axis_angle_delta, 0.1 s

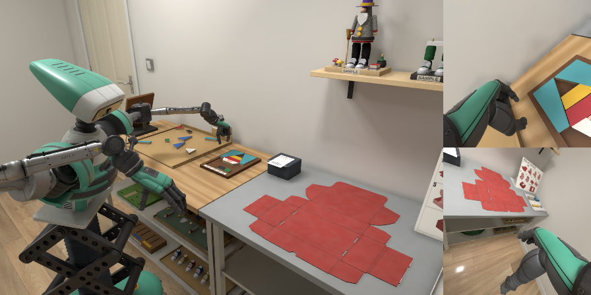R 404 -290 226, 0 0 -100, 100 0 0, 96, tips 15 -12 123, 21 106 124, 4 106 125, -13 107 122, -28 104 102. L 537 574 78, -1 0 -100, -72 -70 1, 23, tips 15 -20 124, 15 -74 125, 7 -43 74, -10 -40 66, -22 -39 59. Base. Camera 624 -1037 725, -6 92 -39, 100 5 -3

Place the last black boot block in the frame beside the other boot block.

right position: 0.0 0.0 0.0
left position: -4.0 5.7 0.3; rotation: 0.00 0.00 -1.00 2.5; thumb: 0.0 0.0 0.0; index: 0.0 0.0 0.0; middle: -0.1 0.0 0.0; little: 0.1 0.0 -0.1
base: 0.0 0.0 0.0
